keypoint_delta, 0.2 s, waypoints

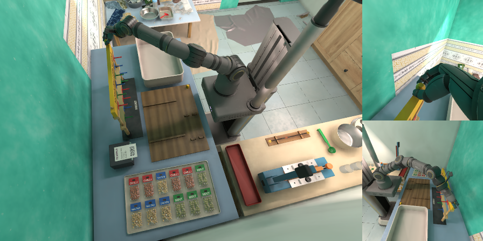R -368 659 774, -57 80 -19, -39 -6 92, 13, tips 15 26 104, 19 50 105, 3 52 105. Base. Camera 1001, 3 90 44, 100 -3 0

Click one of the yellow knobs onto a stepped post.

R498496500497501511507503489t501525490i498485494m501490496 B500500500
